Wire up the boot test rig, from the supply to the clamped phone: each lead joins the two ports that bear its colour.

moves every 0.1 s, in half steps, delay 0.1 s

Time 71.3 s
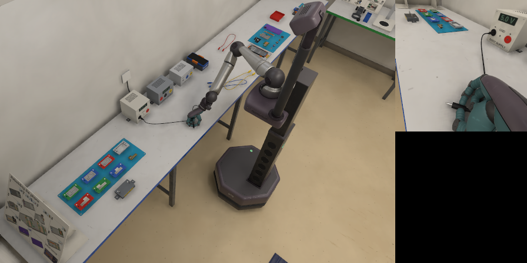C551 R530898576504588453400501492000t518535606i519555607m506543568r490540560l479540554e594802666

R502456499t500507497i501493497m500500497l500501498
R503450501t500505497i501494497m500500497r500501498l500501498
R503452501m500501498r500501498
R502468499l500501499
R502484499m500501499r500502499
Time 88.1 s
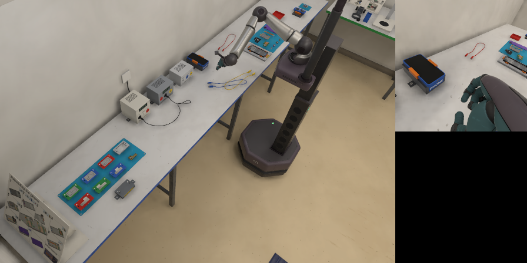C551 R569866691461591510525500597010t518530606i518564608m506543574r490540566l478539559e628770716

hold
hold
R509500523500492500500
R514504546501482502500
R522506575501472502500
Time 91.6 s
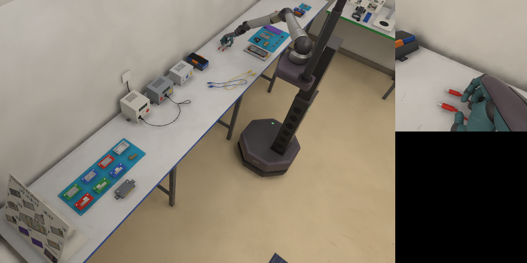C551 R591893786480588457409500543010t518530606i518564608m506543574r490540566l478539559e686795761

R493528476
R493524481
R494518487
R497512490
hold
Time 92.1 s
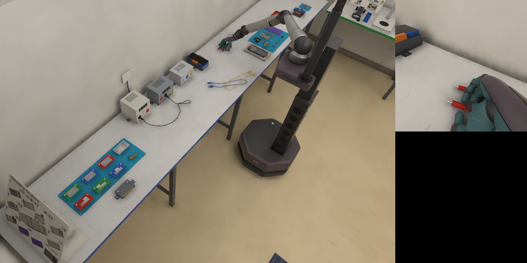C551 R589899782480588457409500542009t518530606i518564608m506543574r490540566l478539559e685799761

R501502497
hold
Rt500505500i501495500
hold
hold
Ri500495500
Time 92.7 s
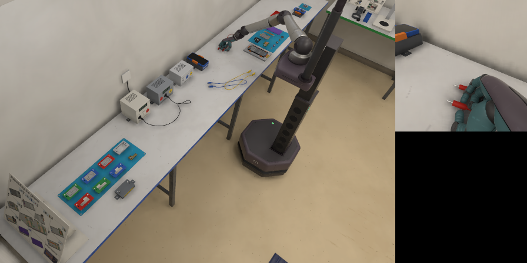C551 R589899782480588457409500543004t518533606i519560608m506544574r490540566l478539559e685799761

hold
Rt499502500i500495500
Rt500500499i500499499
Rt500505497i501495497m500500498r500500498l501501498
Rt501509495i502491494m500500497r500500497
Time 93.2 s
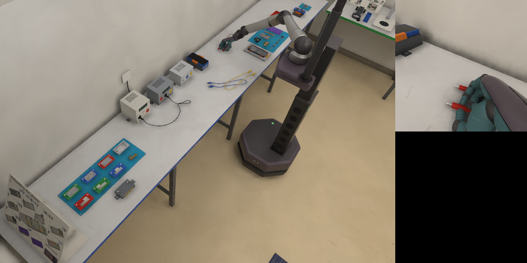C551 R589899782480588457409500542000t518535605i519557607m506544574r490540566l479539559e685799761

Rt501510495i502490494m500500497r500500497l501500497
Rt501507497i502493497m500500497r500500497l500500498
Rt500506498i501494498m500500497r500500497l500500498
R501492497t500504498m500500497r500500497l500500498
R501478497m500500497r500500497l501501498
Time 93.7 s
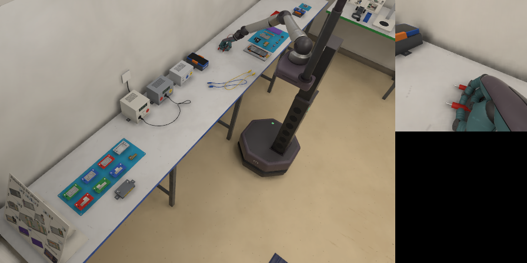C551 R589899782480588457409500543000t518536605i519556607m506544569r490540561l479540555e685799761

R501458497t501504498i501495498m500500497l501501498
R503440498i501496498m500500497r500501497l500501498
R504422495m500500497l500500498
R506408494l500501498
R505392490500498500500t500506498i500495498m500501498r500501499
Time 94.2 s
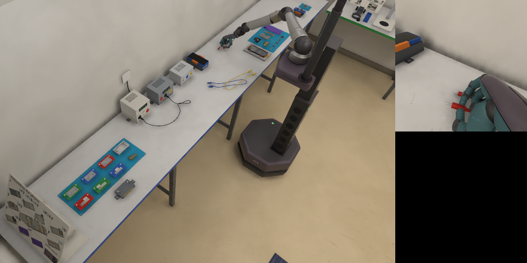C551 R589887782480588458410500543000t518535606i519556608m506544564r490541557l479541552e687787761

R509380488
R513372483i501494497r499501499
R517372478t501508497i502493496r499501499
R522372470t501509496i502492495r500502499
R528374465t501510495i501490495
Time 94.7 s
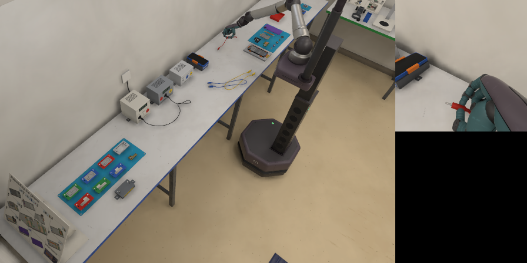C551 R592860779480588458409500542000t518536606i519556608m506545563r490542556l478542551e693763756

R532382457t501511494i501489493
R538392451t502512493i503488493
R541410447
R542428446
R539448448
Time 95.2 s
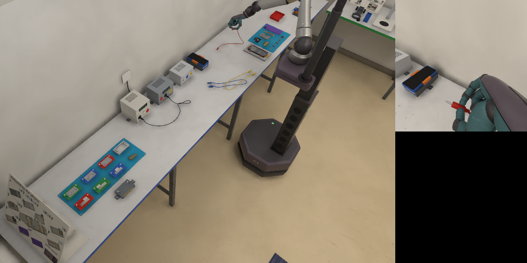C551 R600836769480588458409500542000t518536606i519555608m506545563r490543556l478542551e703743745

R535466453
R528480465t501510495i502490494
R515490479t500506497i501494496
Rt500505498i501495497
hold
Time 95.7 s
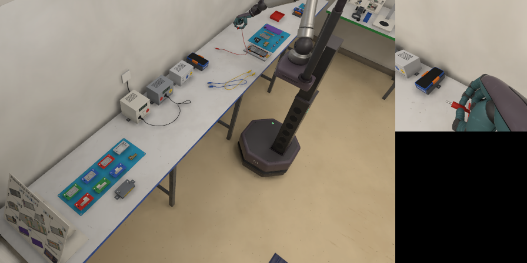C551 R606830761480588457409500542000t518536606i519555608m506545563r490543556l478542551e708737740

hold
hold
hold
hold
R501498497
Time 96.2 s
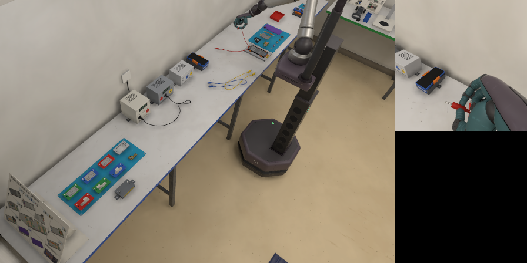C551 R606830761480588457409500542000t518535606i519555608m506545563r490543556l478542551e708737741

hold
hold
hold
hold
hold
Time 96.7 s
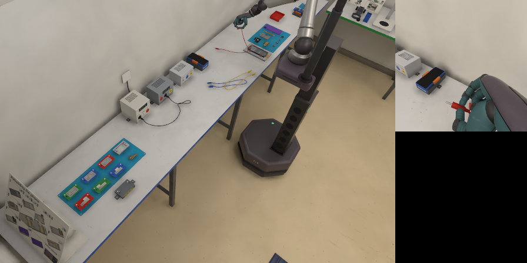C551 R605830761480588457409500542000t518535606i519555608m506545563r490543556l478542551e708737740

hold
hold
hold
hold
hold
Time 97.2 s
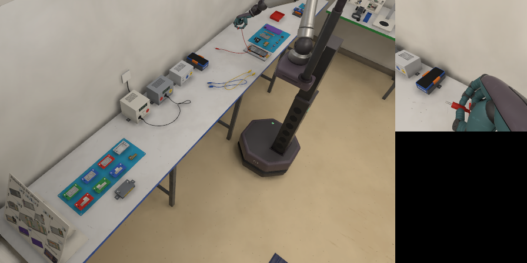C551 R605830761480588457409500542000t518535606i519555608m506545563r490543556l478542551e708737740

hold
hold
hold
hold
hold
